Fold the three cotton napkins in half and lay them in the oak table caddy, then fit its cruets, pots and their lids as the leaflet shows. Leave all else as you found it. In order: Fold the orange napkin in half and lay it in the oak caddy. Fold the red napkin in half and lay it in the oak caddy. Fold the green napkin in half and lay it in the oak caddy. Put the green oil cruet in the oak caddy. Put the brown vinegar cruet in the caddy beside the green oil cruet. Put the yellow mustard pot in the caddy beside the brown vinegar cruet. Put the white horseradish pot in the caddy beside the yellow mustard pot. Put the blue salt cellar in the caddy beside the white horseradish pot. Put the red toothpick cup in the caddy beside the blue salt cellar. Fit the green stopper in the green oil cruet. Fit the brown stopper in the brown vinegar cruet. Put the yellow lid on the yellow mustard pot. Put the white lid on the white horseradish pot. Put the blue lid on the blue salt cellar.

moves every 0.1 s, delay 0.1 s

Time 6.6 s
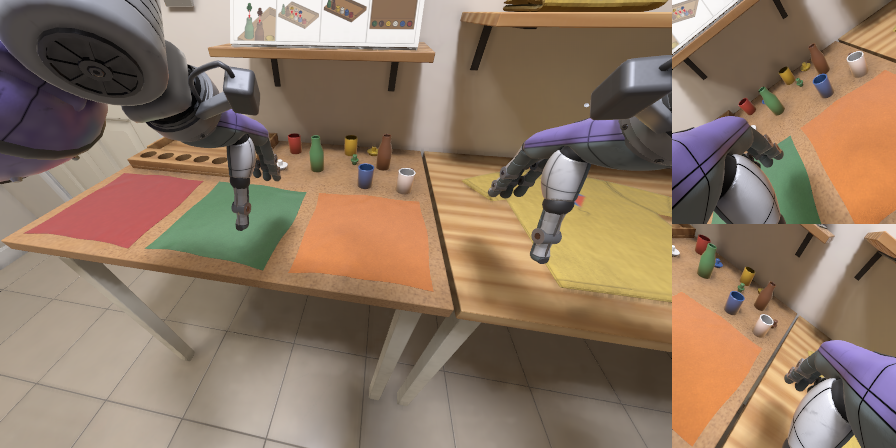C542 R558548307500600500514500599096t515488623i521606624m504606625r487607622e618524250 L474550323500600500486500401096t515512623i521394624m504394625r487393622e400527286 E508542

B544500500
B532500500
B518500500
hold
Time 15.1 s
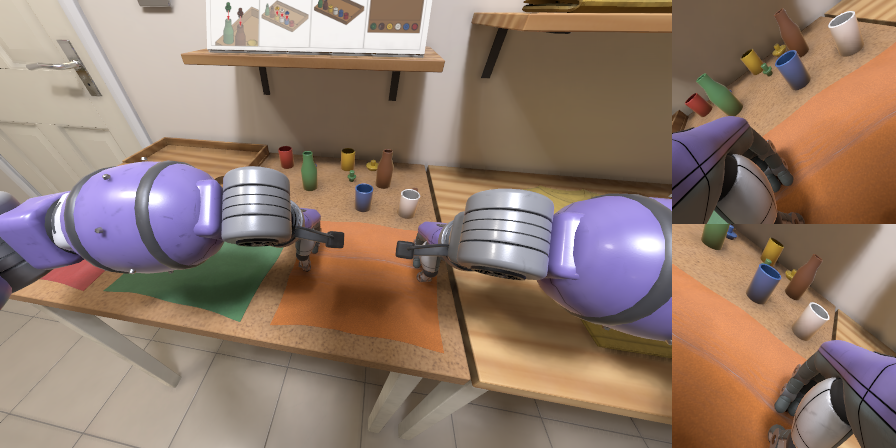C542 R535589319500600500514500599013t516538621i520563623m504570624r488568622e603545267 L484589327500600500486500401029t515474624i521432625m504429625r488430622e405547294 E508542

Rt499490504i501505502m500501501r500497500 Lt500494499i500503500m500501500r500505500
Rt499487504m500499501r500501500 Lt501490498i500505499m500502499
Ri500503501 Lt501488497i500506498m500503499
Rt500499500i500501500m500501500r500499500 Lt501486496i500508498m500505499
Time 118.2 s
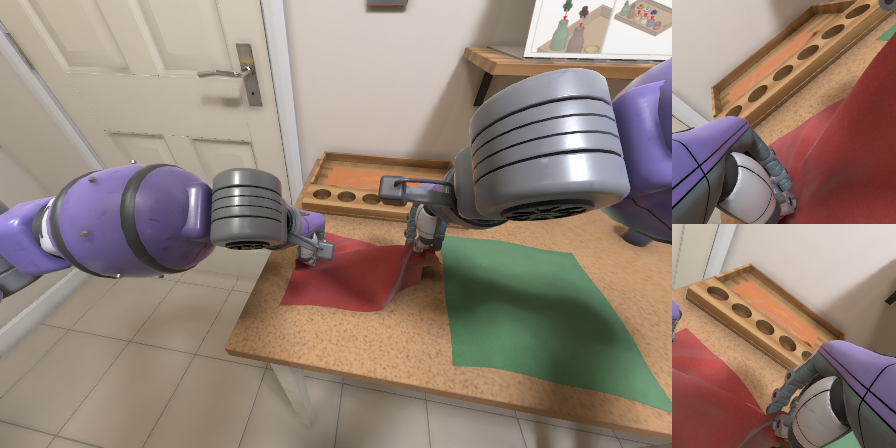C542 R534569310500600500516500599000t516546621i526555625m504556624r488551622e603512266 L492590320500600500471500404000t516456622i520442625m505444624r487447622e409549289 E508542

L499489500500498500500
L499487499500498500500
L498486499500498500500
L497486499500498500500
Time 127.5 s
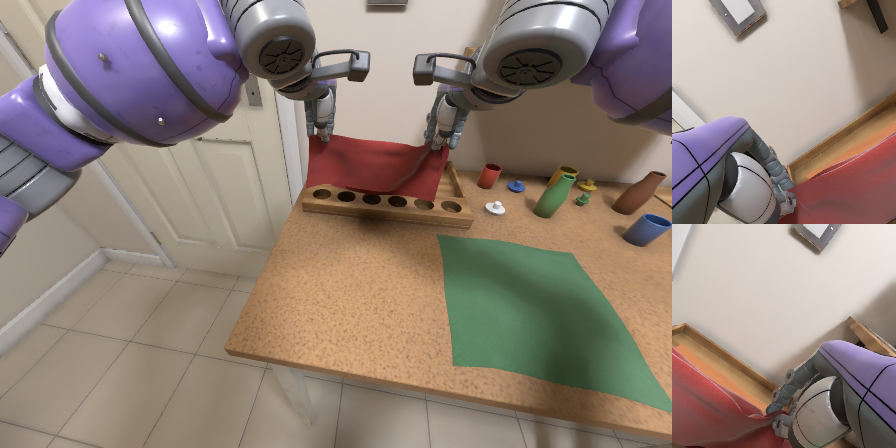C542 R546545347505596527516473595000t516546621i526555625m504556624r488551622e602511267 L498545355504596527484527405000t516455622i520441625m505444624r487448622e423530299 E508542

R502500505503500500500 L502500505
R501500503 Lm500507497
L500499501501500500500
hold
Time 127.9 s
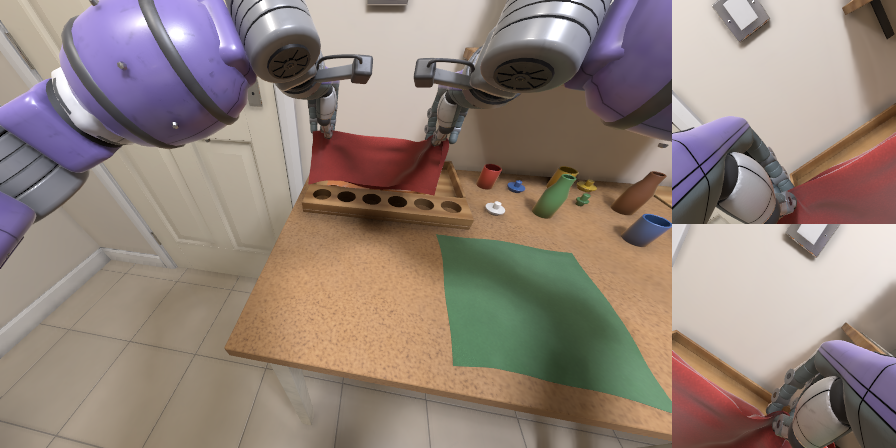C542 R547544350505595530516469594000t516546621i526555625m504556624r488551622e602512267 L499544358505595530484530406000t516455622i518442626m505444624r487448622e424530299 E508542

Lm500507497
hold
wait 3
Li502520492
hold
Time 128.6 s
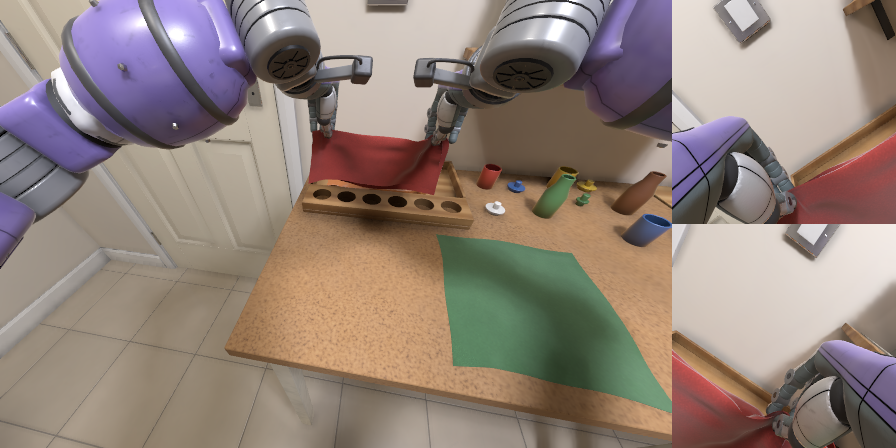C542 R547544350505595531516469594000t516546621i526555625m504556624r488551622e602512267 L499544358505595531484531406000t516455622i518442626m504444624r487448622e424530299 E508542

hold
Lt501476488m501507497r500501500
hold
Li494519492
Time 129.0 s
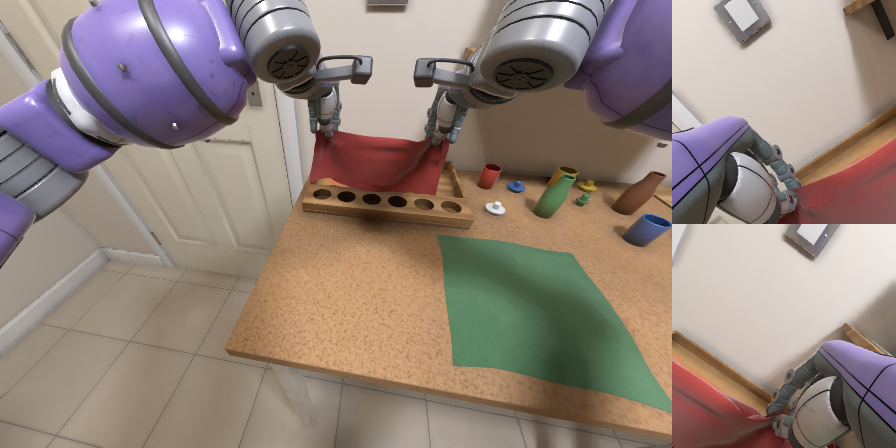C542 R547544350505595531516469594000t516546621i526555625m504556624r488551622e602512267 L499544358505595531484531406000t518455622i526443626m504445624r487448622e424530299 E508542

Lt501476487m500508496
Li495520491
Li499522491
Lm501507497
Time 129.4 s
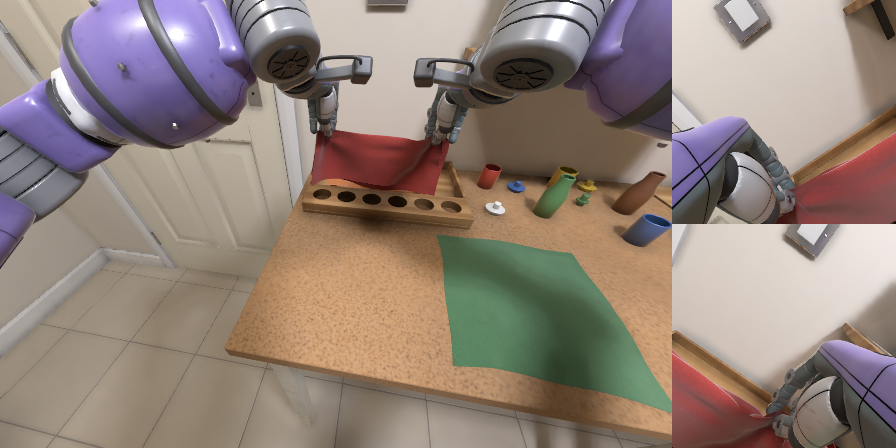C542 R547544350505595531516469594000t516546621i526555625m504556624r488551622e602512267 L499544358505595531484531406000t515454622i519441626m504446624r487449622e424530299 E508542

hold
Lr500501500
hold
hold
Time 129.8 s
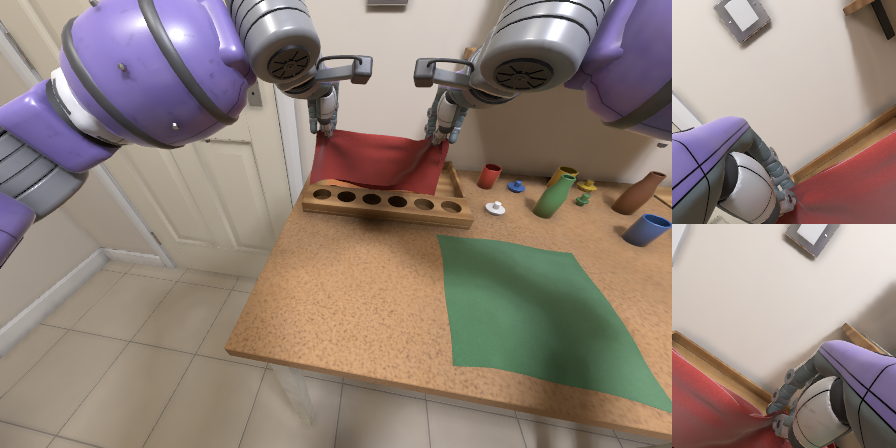C542 R547544350505595531516469594000t516546621i526555625m504556624r488551622e602512267 L499544358505595531484531406000t517454622i520441626m504445624r487449622e424530299 E508542

hold
hold
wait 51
R500500502 L500500502
R500500504501500500500 L500500504501500500500
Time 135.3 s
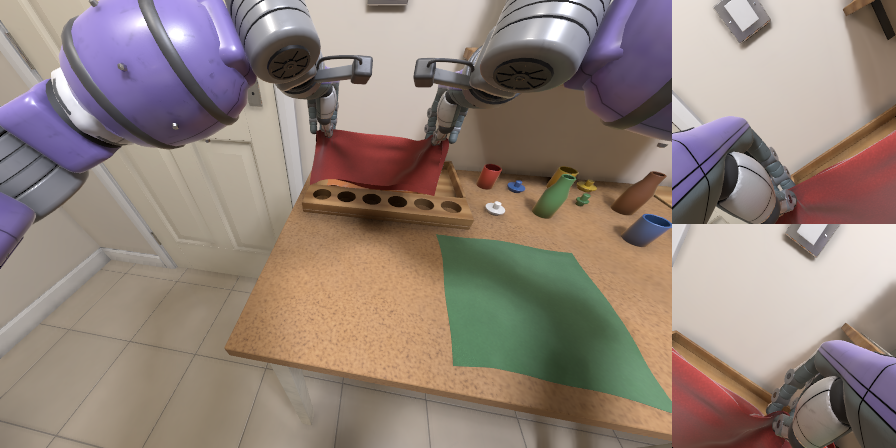C542 R547544350505595531516469594000t516546621i526555625m504556624r488551622e602512267 L499544358505595531484531406000t517454622i520441626m504445624r487450622e424530299 E508542

R501501508503500499500 L501501508503500499500
R502501512504500499500 L502502512504500499500
R502502516505500499500 L502502517505500499500
R502502520507500499500 L503502520506500499500
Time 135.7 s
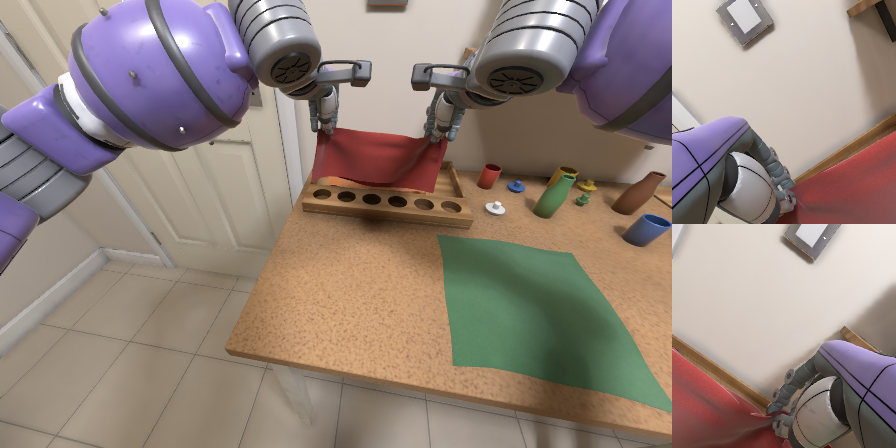C542 R547544354506594534516466593000t516546621i526555625m504556624r488551622e601512268 L500544362506594534484534407000t517454622i520441626m504445624r487450622e424531300 E508542

R503503522507500499500 L503503521507500499500
R503503522507500499500 L503503522507500499500e503504501
R503504521507500499500 L503504522507500499500e503503501
R503504521507500499500 L503504521507500499500
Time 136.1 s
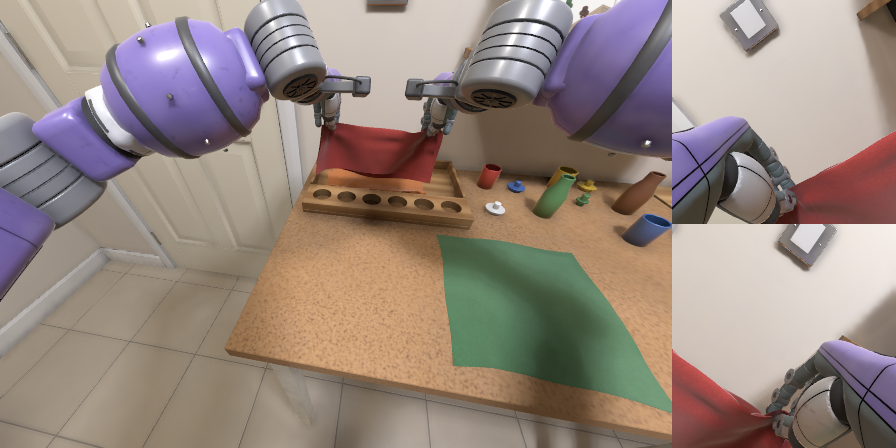C542 R548545363507590542515457589000t516546621i526555625m504556624r488551622e599515271 L501545371507590542485543411000t517454622i520441626m504445624r487450622e426534300 E508542

R503504521506500499500 L503504521507500499500
R503504521506500499500 L502504521506500498500
R503504521506500499500 L502504521506500498500
R503505521506500499500 L503505521506500499500
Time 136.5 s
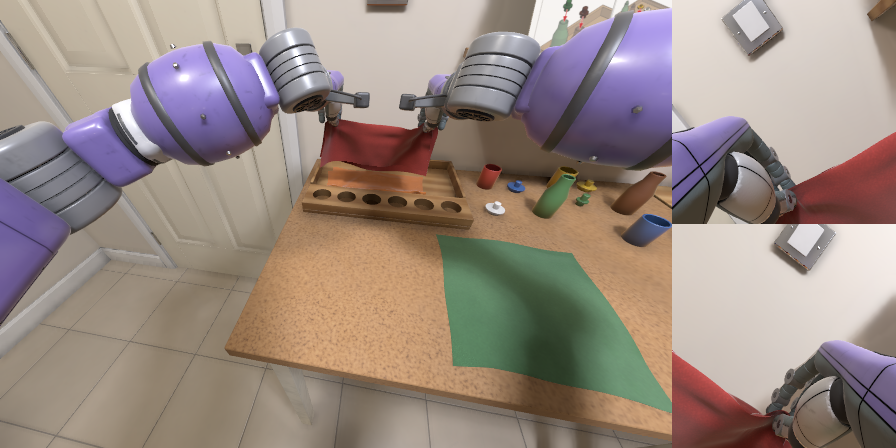C543 R549547372509586550514449585000t516546621i526555625m504556624r488551622e597519274 L502547380508586551486551415000t517454622i520441626m504445624r487450622e429536301 E508542

R502505521506500499500 L503506521506500499500
R503507521506500499500 L503506521506500499500
R503507521506500499500 L502506521506500499500
R503507521506500499500 L503507520506500499500e509504502
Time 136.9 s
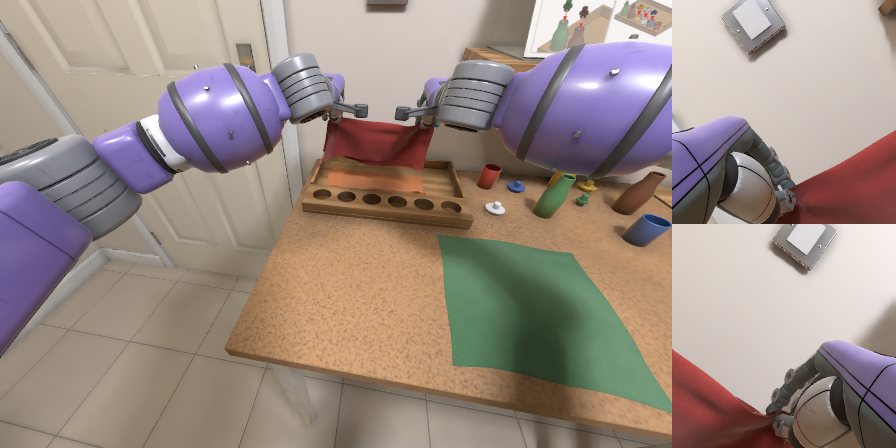C542 R551549382510581557513442580000t516546621i526555625m504556624r488551622e593523278 L503549390510581558487558420000t517454622i520441626m504446624r487450622e433539302 E508542

R503506521505500500500 L503507520505500499500
R503508521505500500500 L503507521504500499500
R503507520504500500500 L503508521504500499500
R503508521503500499500 L503508521
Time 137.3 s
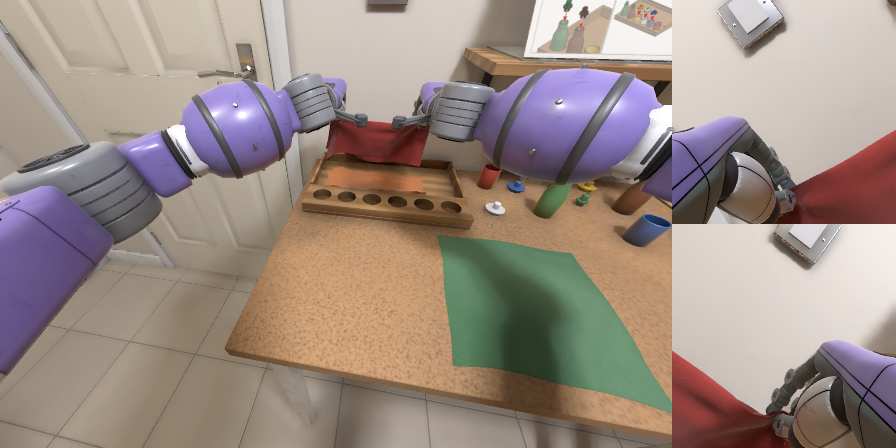C542 R552552391510577563513436576000t516546621i526555625m504556624r488551622e589527281 L505552399511577563487564424000t517454622i520441626m504446624r487450622e438541303 E508542

R502507520503500499500 L502508520503500500500
R502509520e483504508 L502508520
R503509520502500500500e480500510 L503510520502500499500
R503509520502500500500e479501509 L503509520502500499500
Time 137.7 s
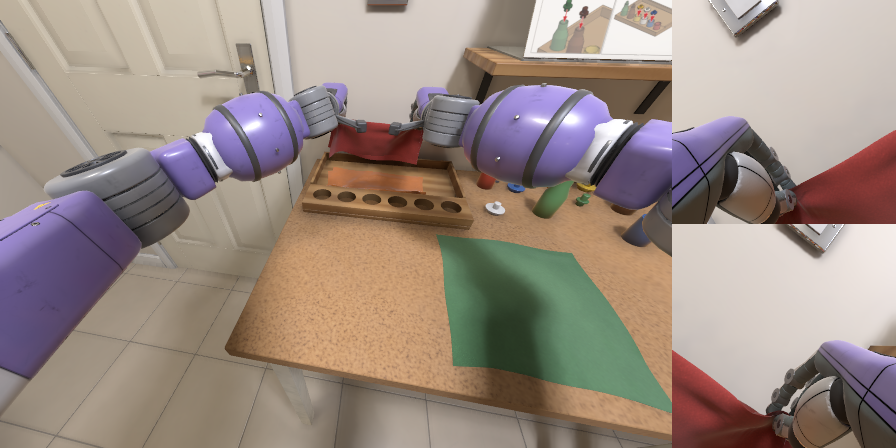C542 R553556400511575566512433574000t515546621i526555625m504556624r488551622e582530285 L506556408511575566487567426000t517454622i520441626m504446624r487450622e445543304 E508542

R503508517e480504509 L502508517
R502507513501500500500 L502506513
R501504508 L501503509
R500502505 L501502505
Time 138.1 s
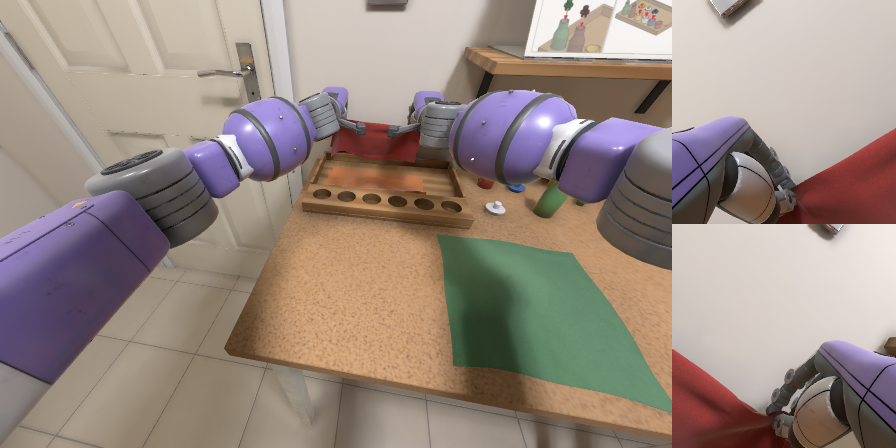C543 R554559407511573567512432572000t515547621i526555625m504556624r488551622e574531288 L507559415512574567488568427000t517454622i520441626m504446624r487450622e454543305 E508542

L500501502
hold
R500501500
hold
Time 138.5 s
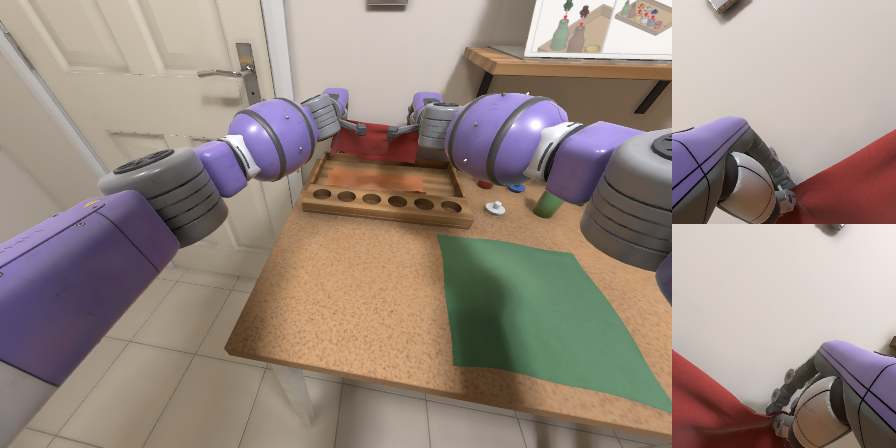C542 R554559409511573567512432572000t515547621i526555625m504556624r488551622e572532289 L507559417512573567488568428000t517454622i520441626m504446624r487450622e456543305 E508542

R500500500
hold
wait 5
R500501499 L500501499
R500502497 L500502498
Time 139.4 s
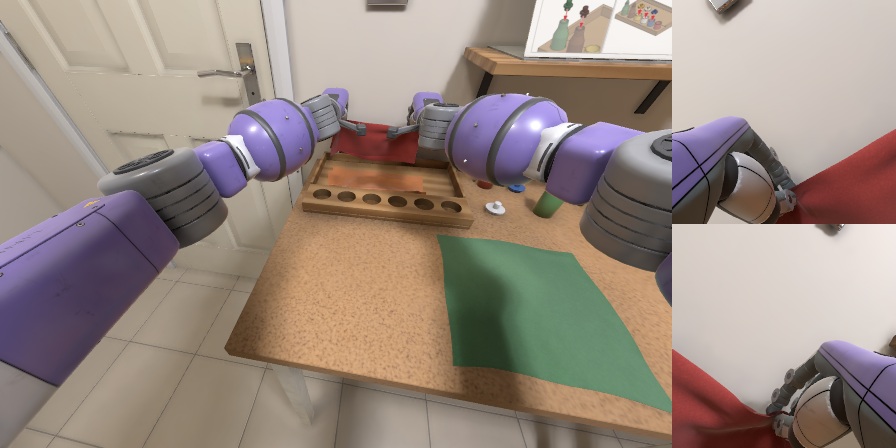C542 R554560409511573567512432572000t515547621i526555625m504556624r488551622e572532289 L507560417512573567488568428000t517454622i520441626m504446624r487450622e456543305 E508542

R499505494499500500500 L499505495499500501500
R499507492498500500500 L499507492498500501500
R499508489497500500500 L498509489497500500500
R498509486496500501500 L498510486496500500500
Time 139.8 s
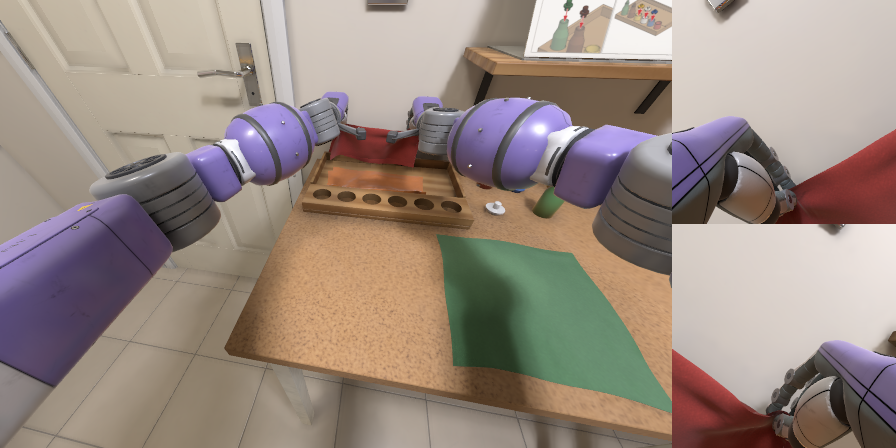C542 R554562406511574566512433573000t515547621i526555625m504556624r488551622e575532288 L507562414511575566487567426000t517454622i520441626m504446624r487450622e453544305 E508542

R498510485494500501500 L498510484495500501500
R498509485494500501500 L498508484494500501500e486498500
R498508484494500501500 L498508484494500501500
R498507483494500501500 L498507484494500501500
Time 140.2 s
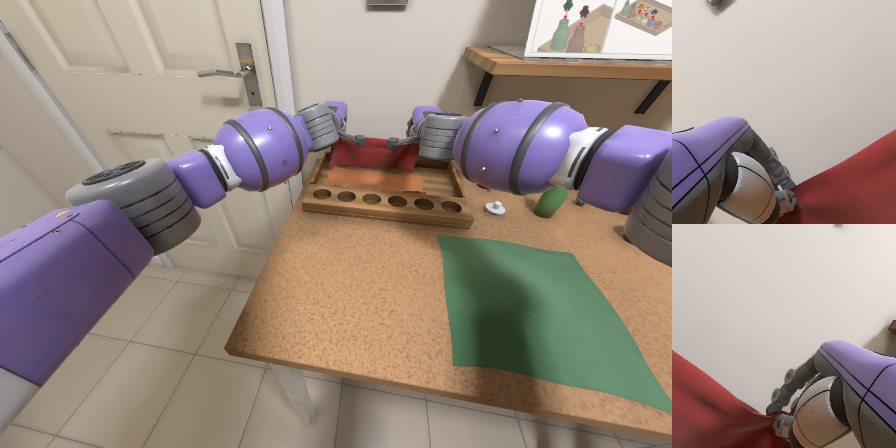C542 R553566399510579560513439578000t515547621i526555625m504556624r488551622e580531286 L506566407510579560487561422000t517454622i520441626m504446624r487450622e447546304 E508542

R499505486495500501500 L498506486495500501500
R498504489496500501500 L499504489496500501500
R499503493497500500500 L499502493497500501500
R499501495498500500500 L500501495
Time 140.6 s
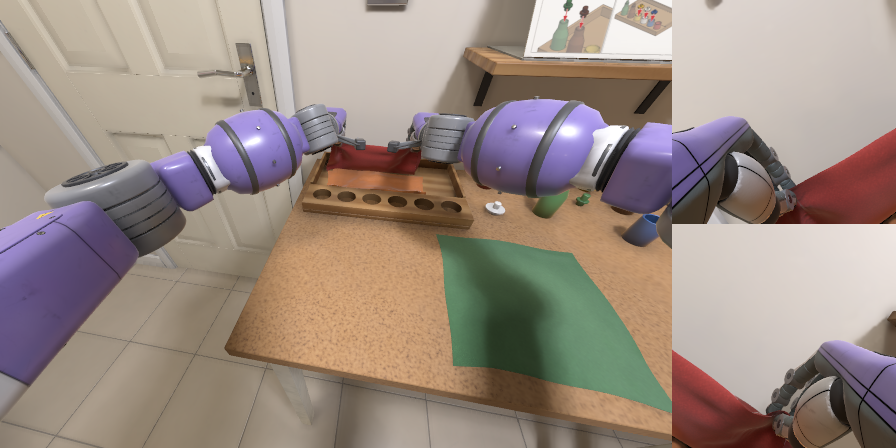C542 R552568393509583555514444582000t515547621i526555625m504556624r488551622e584529284 L505568402509583555486556418000t517454622i520441626m504446624r487450622e442546303 E508542

L500500498499500500500
hold
hold
hold
hold
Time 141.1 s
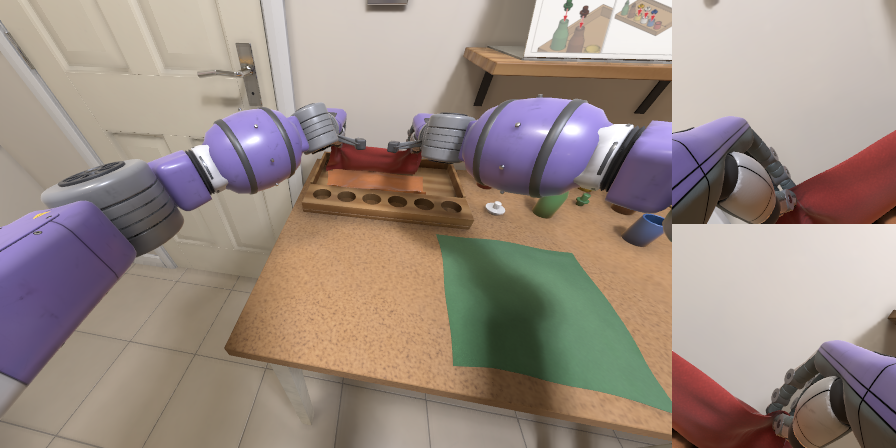C542 R552568393509584554514445583000t515547621i526555625m504556624r488551622e585529283 L505568401509584554486554417000t517454622i520441626m504446624r487450622e442546303 E508542

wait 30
R500500499 L499499499
R499500497499500500500 L499498497499500500500
R499499495 L499497495
R499498492498500500500 L499497492498500500500
R499499489497500501500 L499498489497500501500
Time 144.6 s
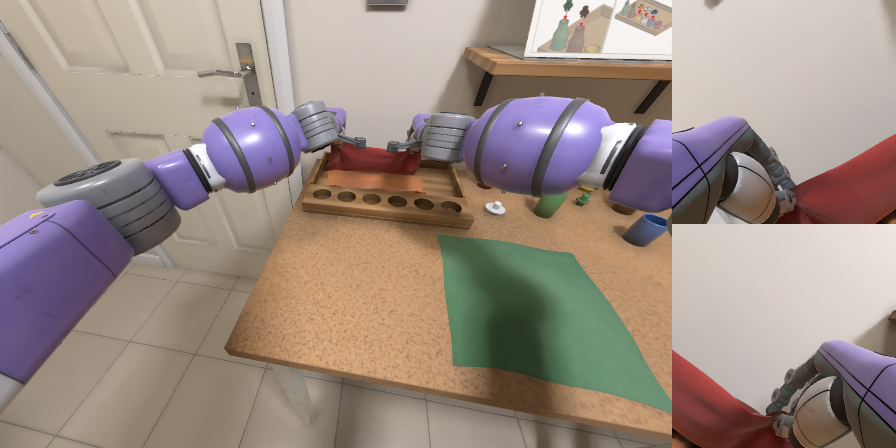C542 R552568391509584553514446583000t515547621i526555625m504556624r488551622e585528283 L505568399509584553486554417000t517454622i520441626m504446624r487450622e441546303 E508542

R499500487496500501500 L498498487497501501500
R498502488 L498500488497500500500
R499502490497500500500 L498502490497500500500
R499502493 L500502493
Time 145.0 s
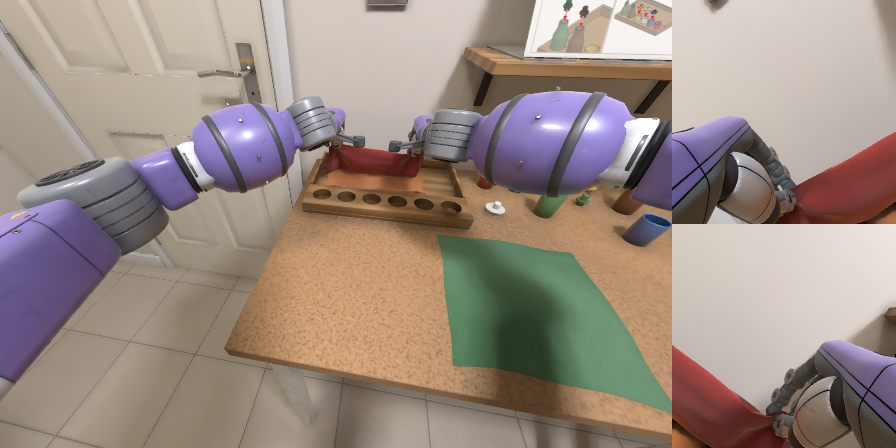C542 R551568386508586550514450585000t515547621i526555625m504556624r488551622e588526281 L504567394508586550486550415000t517454622i520441626m504446624r487450622e437545303 E508542

R500501496 L500502496
L500501499499500500500e499496500
hold
hold
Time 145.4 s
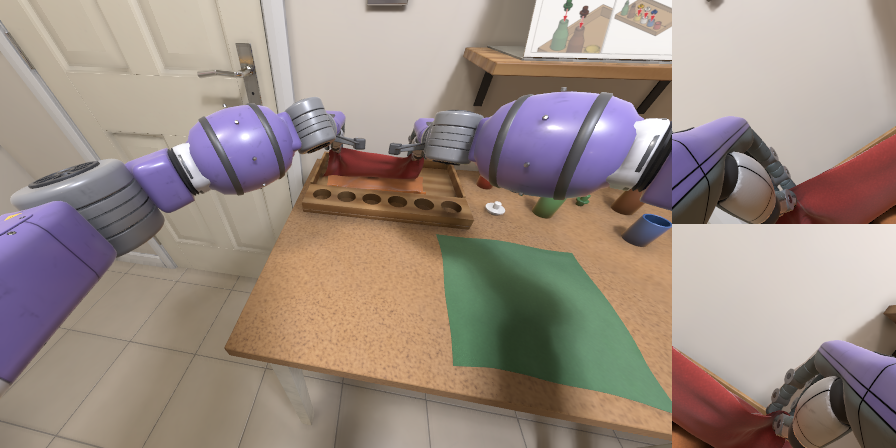C542 R551569384508587548514451586000t515547621i526555625m504556624r488551622e589526281 L504568392508587548485549414000t517454622i520441626m504446624r487450622e436545302 E508542

hold
L499500500
hold
hold
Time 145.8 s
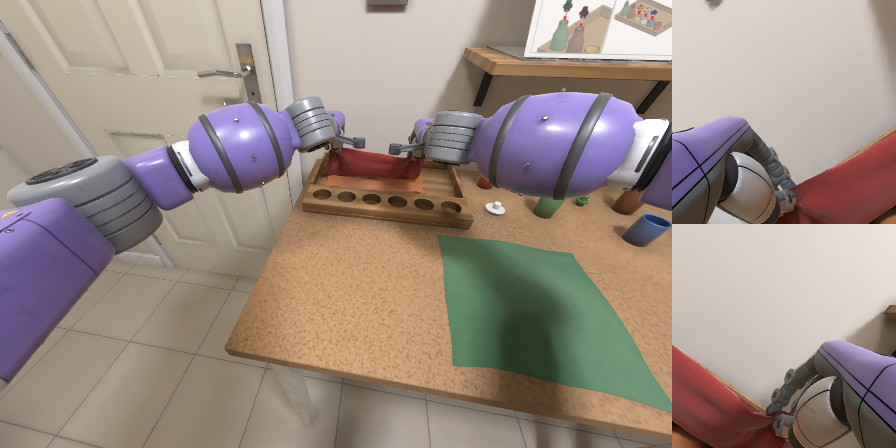C542 R551569384508587548514451586000t515547621i526555625m504556624r488551622e589526281 L504568392508588548485548414000t517454622i520441626m504446624r487450622e436544302 E508542

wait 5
R499498500 L500498500
R499494500 L499495499
R498488498 L498490498
R497484497499500500500 L497485497
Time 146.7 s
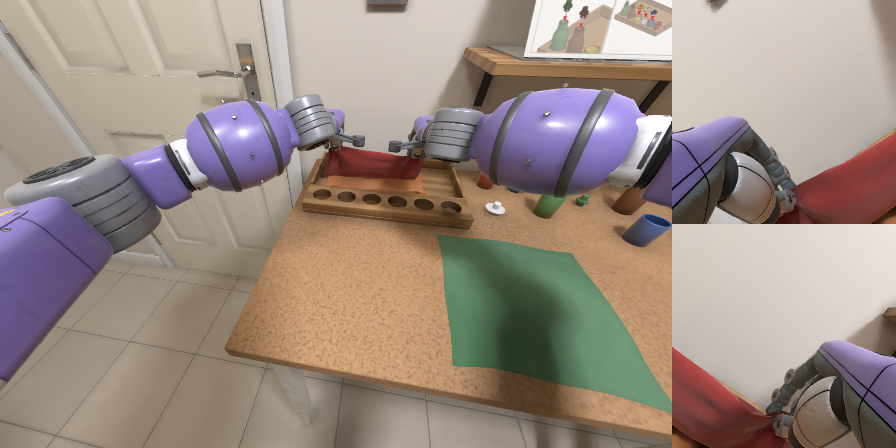C543 R551567384508587548514451586000t515547621i526555625m504556624r488551622e589525281 L503567392508588548485548414000t517454622i520441626m504446624r487450622e436544302 E508542

R496481495498500501500 L497481495499500500500
R496478493498500501500 L496480492498500501500
R497481490497500500500 L496482490497500501500
R497483488497500500500 L497485488496500501500
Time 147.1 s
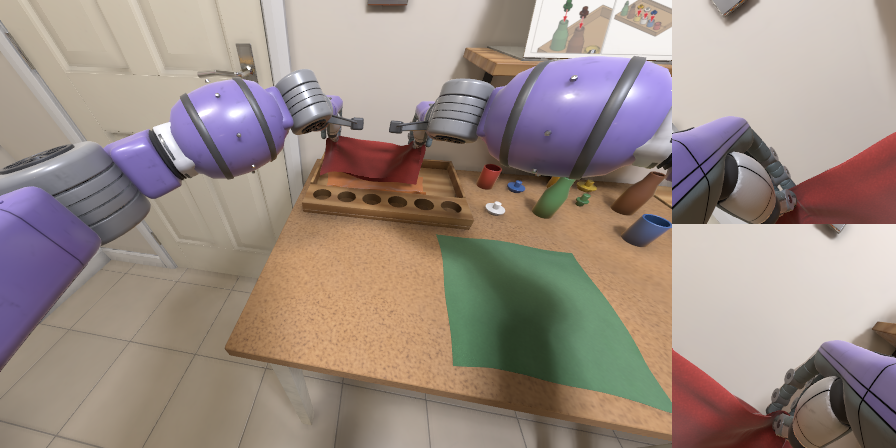C542 R549559382507589546515454587000t515547621i526555625m504556624r488551622e590521279 L502559389508588546485547413000t517454622i520441626m504446624r487450622e434541302 E508542

R497488485496500501500 L498488485496500501500
R497491481495500501500 L498491482495500501500e492490498
R497492478494500501500 L497492478494500501500e491489498
R497492476493500501500e506487492 L496492475493500501500
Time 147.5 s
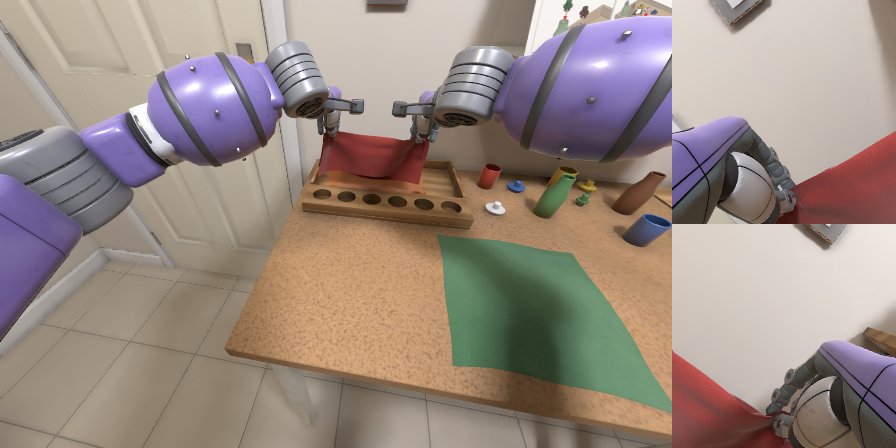C543 R548554374506591540515459590000t515547621i526555625m504556624r488551622e592516277 L501554382507591540485541410000t517454622i520441626m504446624r487450622e431537302 E508542

R497493474493500501500e506485491 L496494474493500501500
R497496473493500501500e507489491 L496495474493500501500
R496499474493500501500 L497498475493500501500
R496499476493500501500 L496499476493500501500
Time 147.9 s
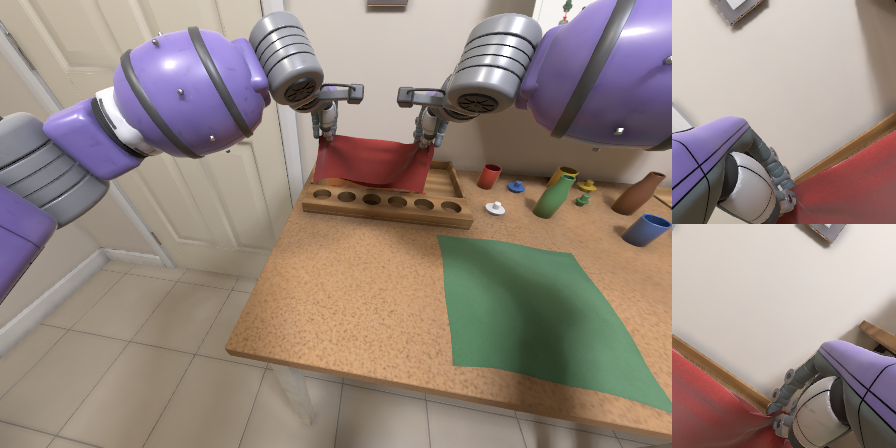C542 R547552363505595531516468594000t515547621i526555625m504556624r488551622e595511273 L499552371505595531484532407000t517454622i520441627m504446624r487450622e427534300 E508542

R494499477494500501500 L495499476494500501500
R493500478494500501500 L494500477494500501500
R492501477494500501500 L492501477494500501500
R491501477494500501500 L491502478494500501500
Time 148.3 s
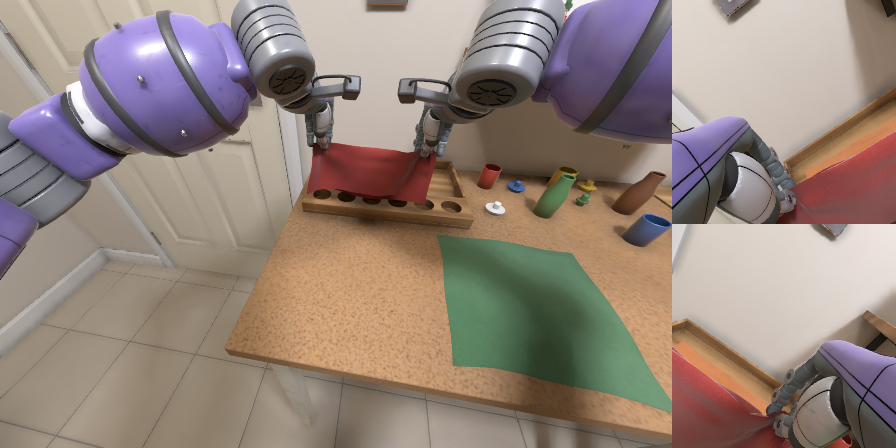C542 R544552352504597523516477596000t515547621i526555625m504556624r488551622e598509270 L497552360504597523484523404000t517454622i520441627m504446624r487450622e423533299 E508542

R491501478495500500500 L490502478495500501500
R490502478495500500500 L490502478495500501500
R490503477495500501500 L490502477495500501500e489496494
R491503477495500501500 L491503477494500501500e489495494
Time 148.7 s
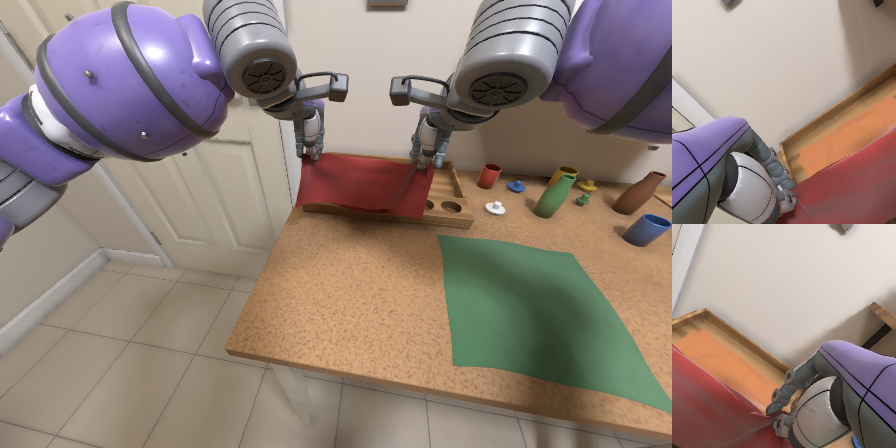C542 R540553342503599516516484597000t515547621i526555625m504556624r488551622e598507269 L492553350503599516484516403000t517454622i520441627m504446624r487450622e418533297 E508542

R493502478495500501500 L493503478495500501500
R494503478495500501500 L494504477495500501500
R495504476495500501500 L495504476495500501500
R495505475495500500500e504505499 L496505475495500501500
